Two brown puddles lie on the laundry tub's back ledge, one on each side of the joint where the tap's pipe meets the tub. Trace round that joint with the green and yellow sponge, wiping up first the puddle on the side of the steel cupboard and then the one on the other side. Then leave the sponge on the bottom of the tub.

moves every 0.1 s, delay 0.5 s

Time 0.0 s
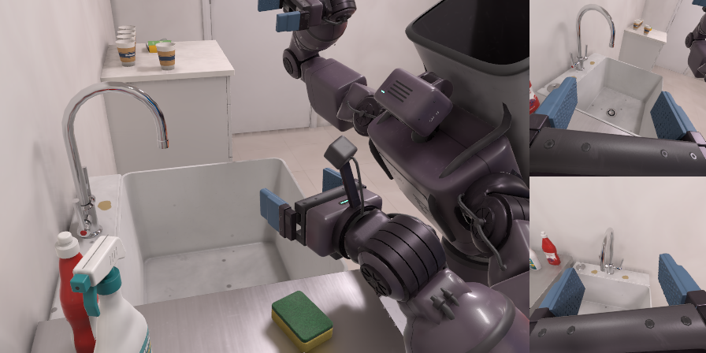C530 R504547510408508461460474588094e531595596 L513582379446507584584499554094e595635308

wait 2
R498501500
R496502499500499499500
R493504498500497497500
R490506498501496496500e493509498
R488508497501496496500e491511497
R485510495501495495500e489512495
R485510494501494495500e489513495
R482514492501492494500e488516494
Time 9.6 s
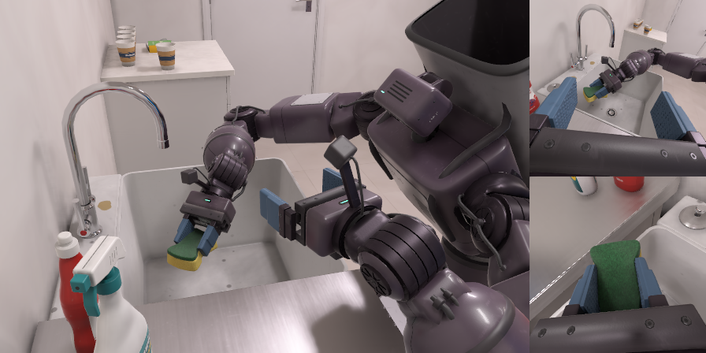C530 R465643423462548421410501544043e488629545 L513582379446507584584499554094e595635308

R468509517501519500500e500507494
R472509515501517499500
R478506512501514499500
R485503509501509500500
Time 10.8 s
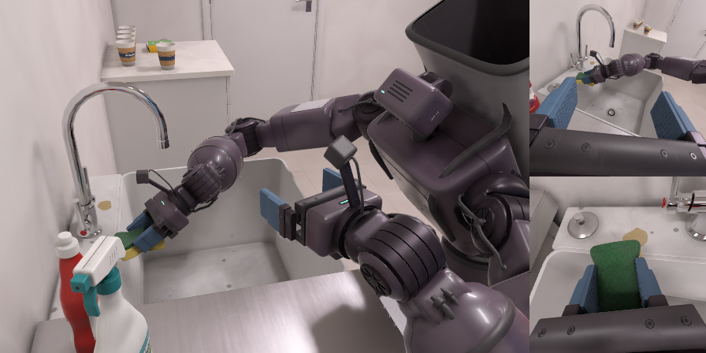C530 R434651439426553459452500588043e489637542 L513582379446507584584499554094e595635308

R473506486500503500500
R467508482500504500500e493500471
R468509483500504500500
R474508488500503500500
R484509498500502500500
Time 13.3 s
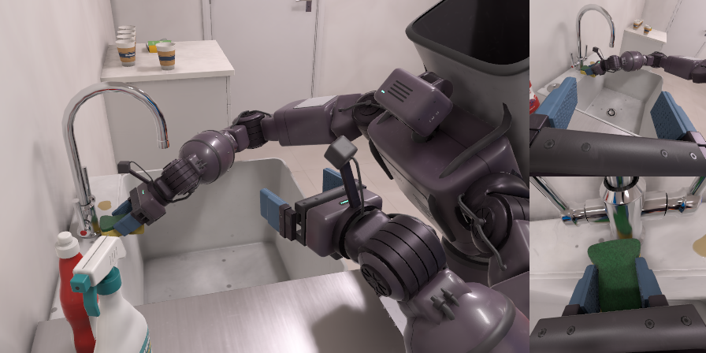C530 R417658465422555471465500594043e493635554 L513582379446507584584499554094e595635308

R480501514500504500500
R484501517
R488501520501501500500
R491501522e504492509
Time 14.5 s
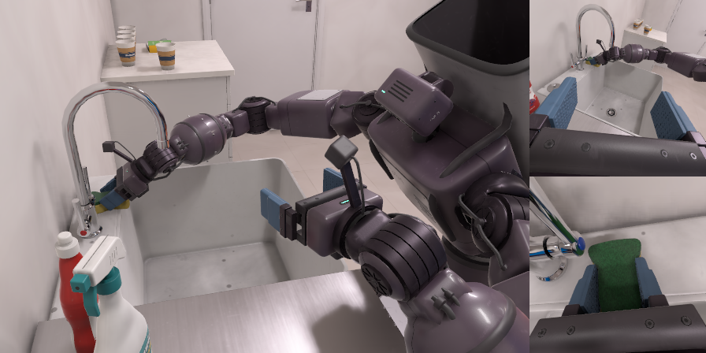C530 R401658491421557477472500596043e497628564 L513582379446507584584499554094e595635308

R499501504
hold
hold
R505494501500501500500
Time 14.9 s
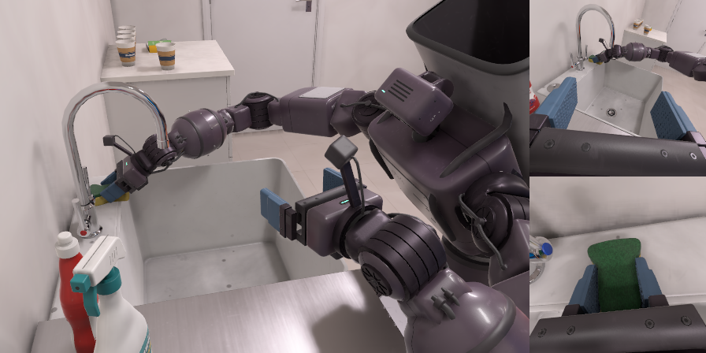C530 R398658500421557477472500596043e499626568 L513582379446507584584499554094e595635308

R512487503500502500500
R521480508500507499500
R527477512500512498500
R531479515499516497500e510484515
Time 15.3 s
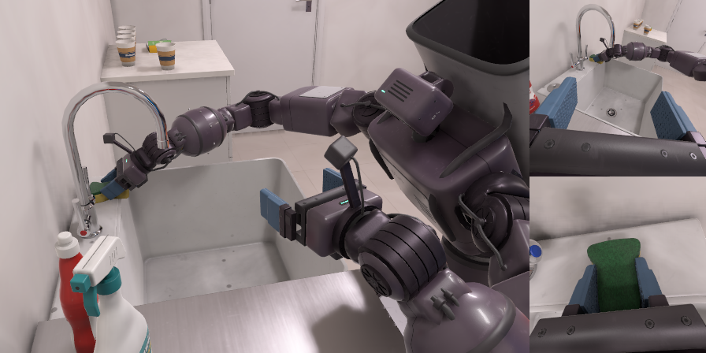C530 R398658502421557477472500596043e500626569 L513582379446507584584499554094e595635308

R532481516499518496500e508484513
R533481516500519496500e507485511
R533482516500520496500e506487508
R533483515499520497500e505488506
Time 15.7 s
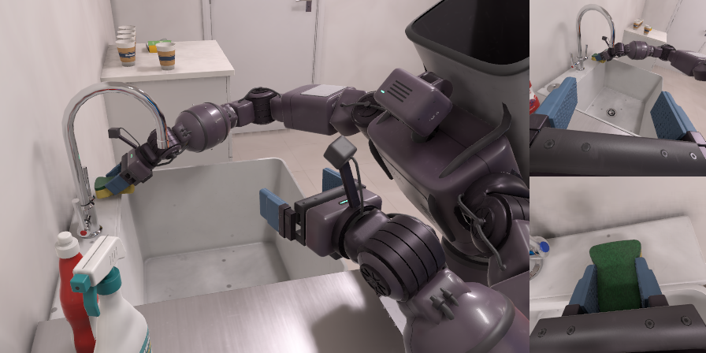C530 R404652505420558483479500598043e503622574 L513582379446507584584499554094e595635308

R534485514499520497500
R534492510500520496500
R533499505500519496500
R530515494500518498500
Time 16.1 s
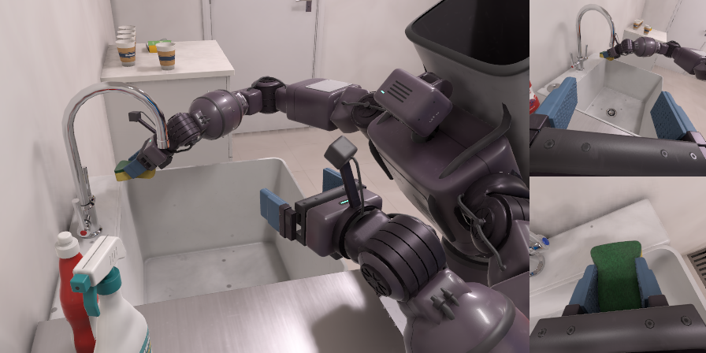C530 R416645510421562500501501600043e506617578 L513582379446507584584499554094e595635308

R525530484501515499500
R516543475501510500500
R507547471501505501500e483526473
R503548469502502501500e483518472
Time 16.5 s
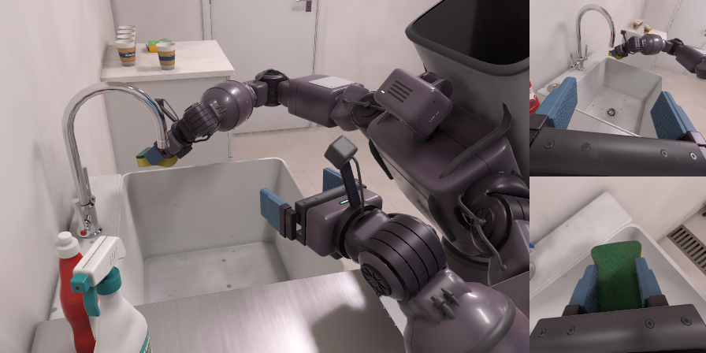C530 R432639516428565524533501594043e508613580 L513582379446507584584499554094e595635308

R502547469502501502500e482511471
R502549469501501502500e482508469
R501549469501501502500e481505466
R501547469e481504463
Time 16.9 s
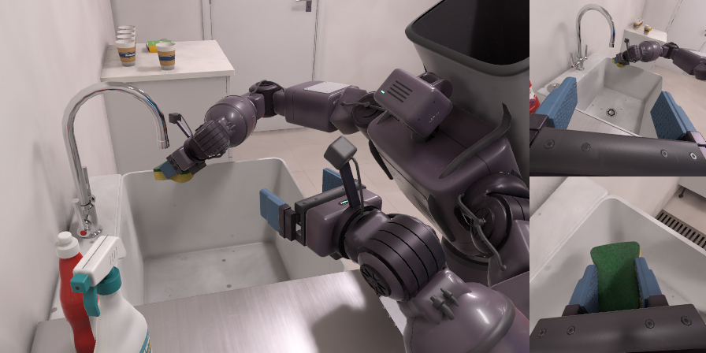C530 R441652509434566537550501587043e501624571 L513582379446507584584499554094e595635308

R501547470501500502500e482504460
R500548470501501502500e484504456
R501547470501501502500e485505452
R502547469501501502500e488508450
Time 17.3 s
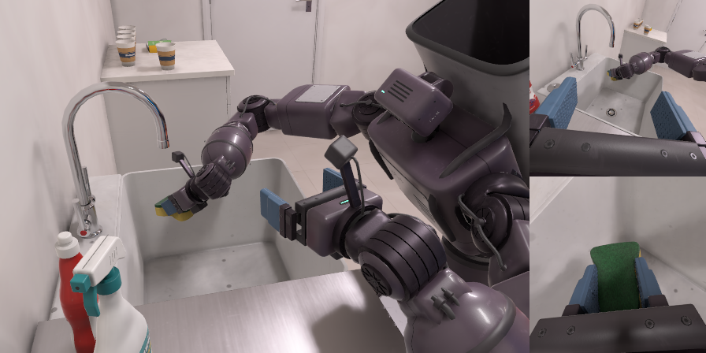C530 R442670498434563540551500586043e495628562 L513582379446507584584499554094e595635308

R502548470e493513449
R501547470501501501500e498519450
R501545471501501502500e504526455
R502544475e508528461
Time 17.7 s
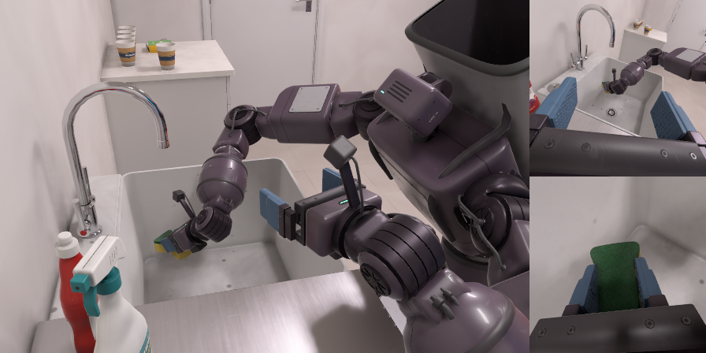C530 R442691485432560542553500585043e488630544 L513582379446507584584499554094e595635308

R502539482500500501500e508520466
R501531489e508515474
R501527494
R501523498
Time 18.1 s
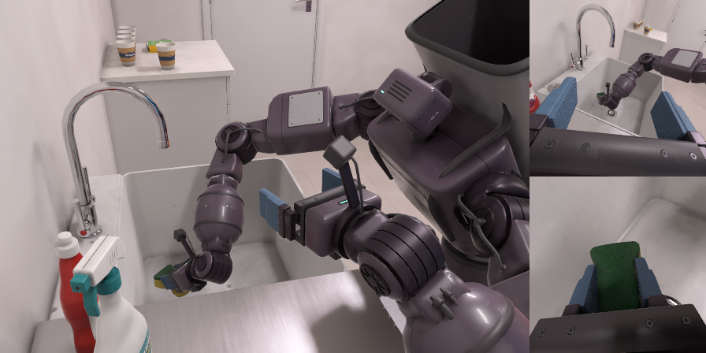C530 R442711473432558544554500584043e484635523 L513582379446507584584499554094e595635308

R501517499
R500508500
hold
hold
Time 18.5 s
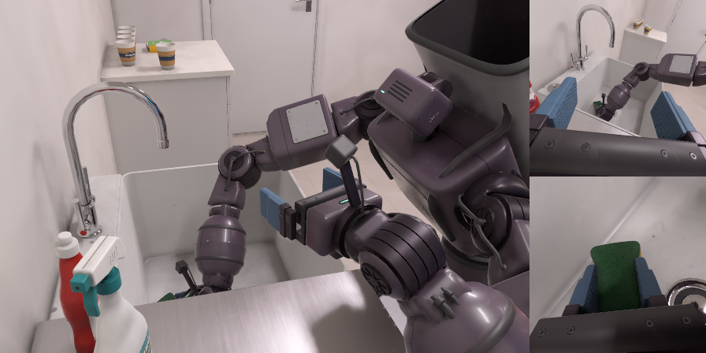C530 R443727465431556545555500584043e487644508 L513582379446507584584499554094e595635308

R501501500
hold
hold
hold
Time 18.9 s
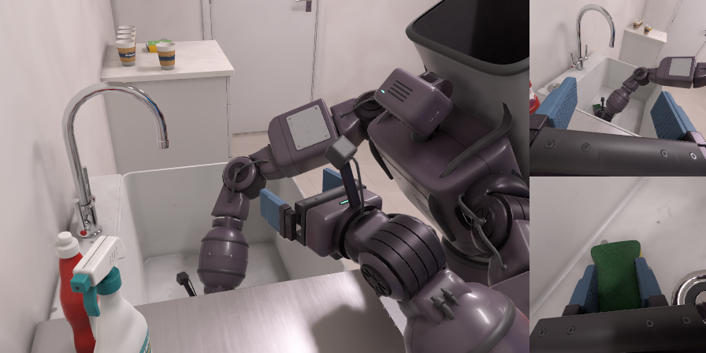C530 R443735464431556545555500584043e490650505 L513582379446507584584499554094e595635308

R500500500500500500540
R500500500500500500540
R500500500500500500540
R500500500500500500540
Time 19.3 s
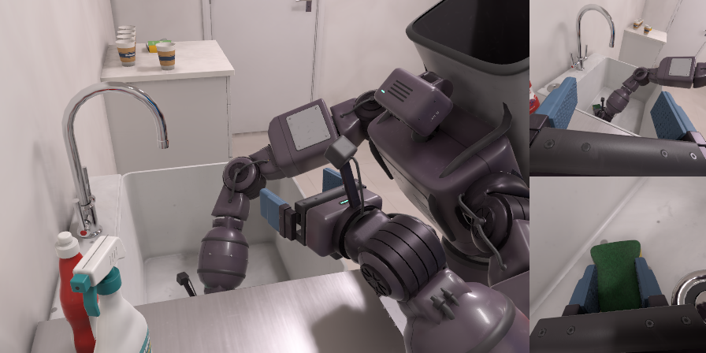C530 R443735464431557545554500584043e490650505 L513582379446507584584499554094e595635308

hold
hold
hold
hold
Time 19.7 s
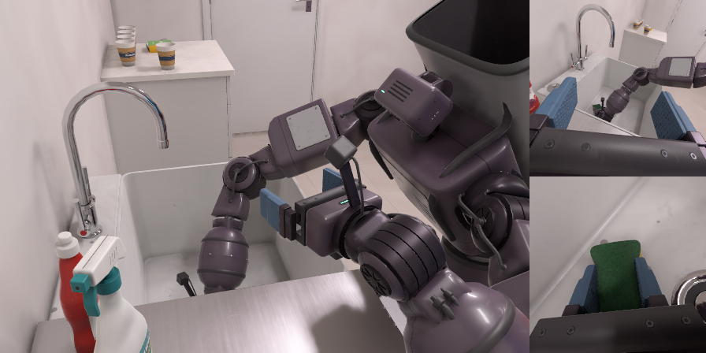C530 R443735464431557545554500584045e490650505 L513582379446507584584499554094e595635308

R501495499
R502488498
R504478497
R507470496
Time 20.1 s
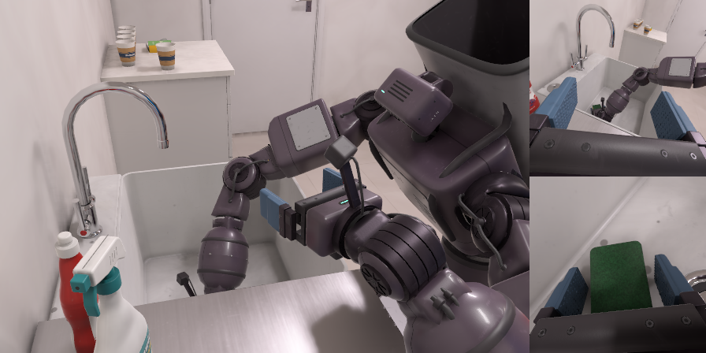C530 R443735464431557545554500584085e490650505 L513582379446507584584499554094e595635308

R509462495500500499500
R510457494499500498500e488471510
R510453494498500498500e488468510
R511452494498500497500
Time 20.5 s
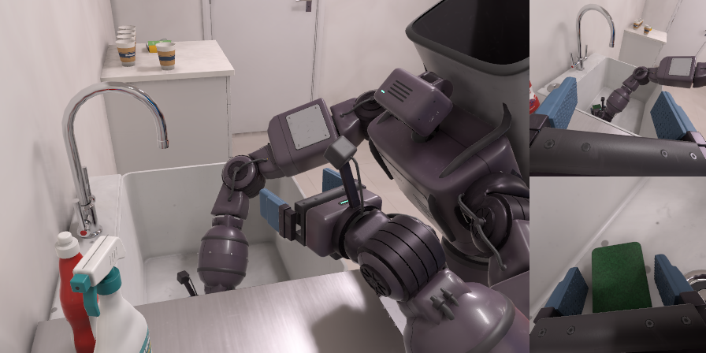C530 R444733464431557545554500584085e489648506 L513582379446507584584499554094e595635308

R511452494499501497500
R510452493499501497500
R510454493498500497500e495472506
R509459494498500497500e495467501
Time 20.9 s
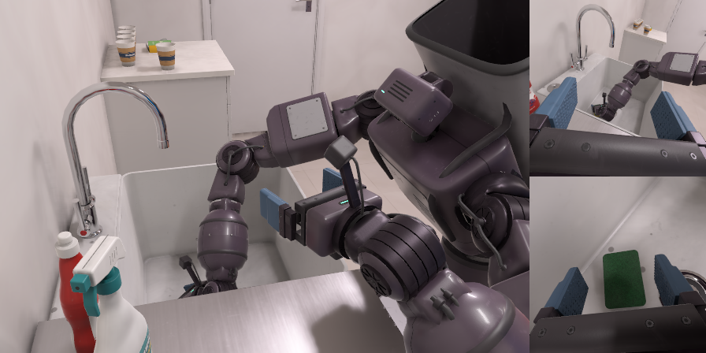C530 R447717461431558544554500584085e485638510 L513582379446507584584499554094e595635308

R507468496e496469498
R505479497e497479498
R502488499500501499500
hold
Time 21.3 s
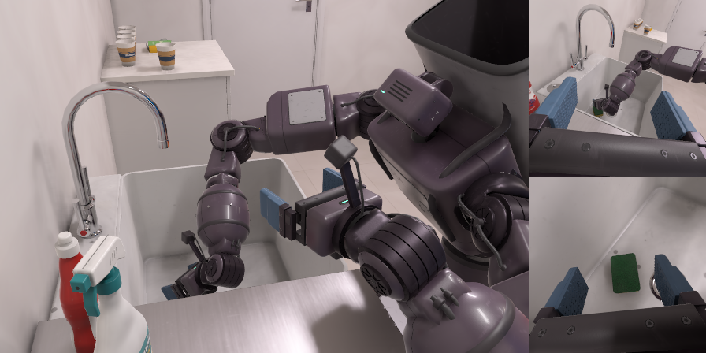C530 R452697459434561543554500584085e482626514 L513582379446507584584499554094e595635308

hold
hold
hold
R500500500
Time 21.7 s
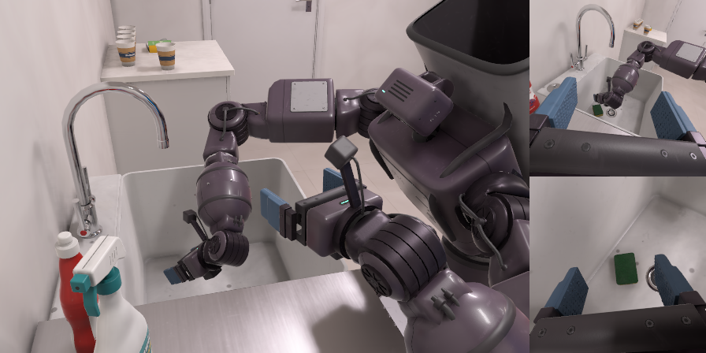C530 R455683456435564541554500584085e480615515 L513582379446507584584499554094e595635308

hold
hold
hold
hold
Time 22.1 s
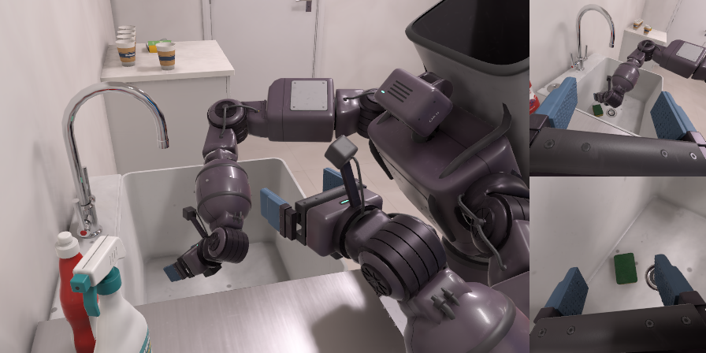C530 R455682456436564542555500584085e480614515 L513582379446507584584499554094e595635308

hold
hold
hold
hold
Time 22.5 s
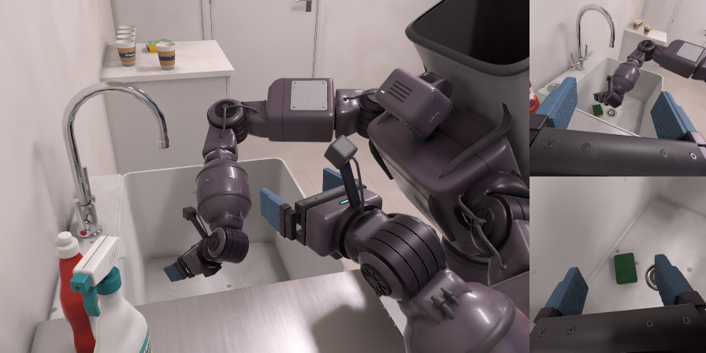C530 R455681456436564542555500584085e480614515 L513582379446507584584499554094e595635308

hold
hold
hold
hold
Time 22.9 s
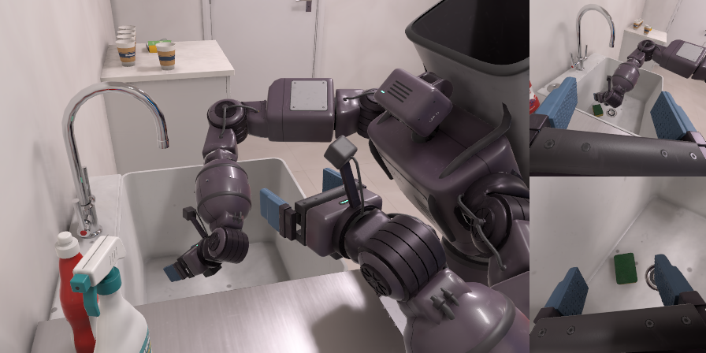C530 R455681456436564542555500584085e480614515 L513582379446507584584499554094e595635308

hold
hold
hold
hold
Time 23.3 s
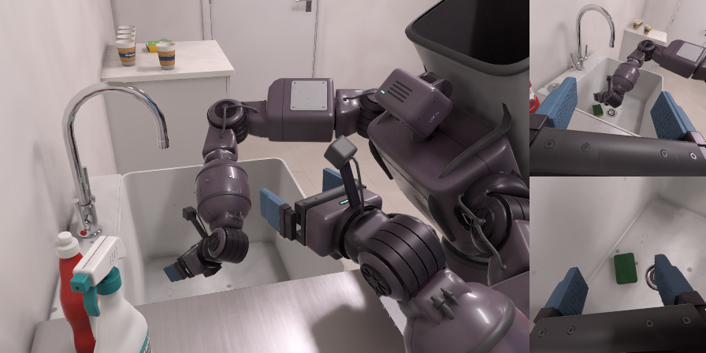C530 R455681456436564542555500584085e480614515 L513582379446507584584499554094e595635308

done
